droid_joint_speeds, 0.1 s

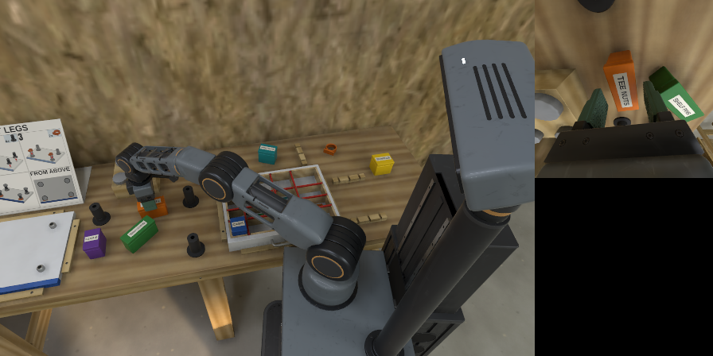R joints 25 66 45 0 69 133, 628 -269 78, 0 0 -100, -38 93 0, 56. Torso joints 491. Base. Camera 192 444 957, 4 -69 -73, -100 -5 -1

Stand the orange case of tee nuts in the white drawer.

[-0.01, 0.06, 0.02, 0.00, -0.08, 0.01, 0.40, 0.000, 0.000, 0.000, 0.00]
